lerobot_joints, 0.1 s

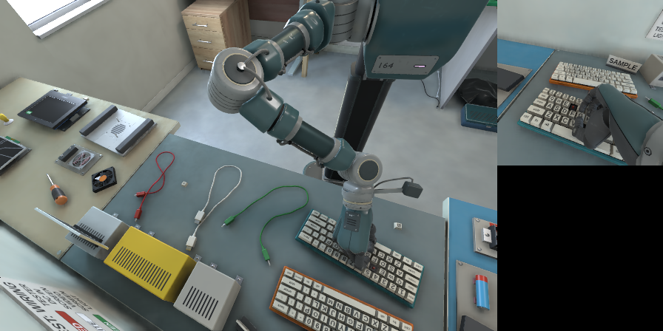R joints 94 34 -126 116 -157 58 -34, 532 -17 26, 17 44 -88, 93 -37 0, 3, tips 17 33 107, 18 58 108, 6 43 70, -10 41 62, -22 40 57. Torso joints 656. Base. Camera 727 -189 629, -55 -23 -80, -24 96 -12
{"j1.pos": 93.6, "j2.pos": 34.0, "j3.pos": -125.8, "j4.pos": 116.3, "j5.pos": -157.3, "j6.pos": 58.3, "j7.pos": -34.2, "grip.pos": 3, "thumb_x.pos": 17.2, "thumb_y.pos": 33.1, "thumb_z.pos": 106.7, "index_x.pos": 18.2, "index_y.pos": 58.1, "index_z.pos": 108.3, "middle_x.pos": 6.5, "middle_y.pos": 43.3, "middle_z.pos": 70.4, "ring_x.pos": -9.6, "ring_y.pos": 41.1, "ring_z.pos": 62.4, "little_x.pos": -21.6, "little_y.pos": 39.5, "little_z.pos": 56.8, "t1.pos": 656.1, "forward.pos": 0.0, "left.pos": 0.0, "turn_left.pos": 0.0}

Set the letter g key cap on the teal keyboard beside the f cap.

{"j1.pos": 94.0, "j2.pos": 33.7, "j3.pos": -125.9, "j4.pos": 116.1, "j5.pos": -156.2, "j6.pos": 58.4, "j7.pos": -34.8, "grip.pos": 4, "thumb_x.pos": 17.2, "thumb_y.pos": 31.6, "thumb_z.pos": 106.7, "index_x.pos": 18.2, "index_y.pos": 59.6, "index_z.pos": 108.3, "middle_x.pos": 6.3, "middle_y.pos": 43.2, "middle_z.pos": 70.9, "ring_x.pos": -9.7, "ring_y.pos": 41.2, "ring_z.pos": 62.2, "little_x.pos": -21.4, "little_y.pos": 39.5, "little_z.pos": 56.7, "t1.pos": 656.1, "forward.pos": 0.0, "left.pos": 0.0, "turn_left.pos": 0.0}
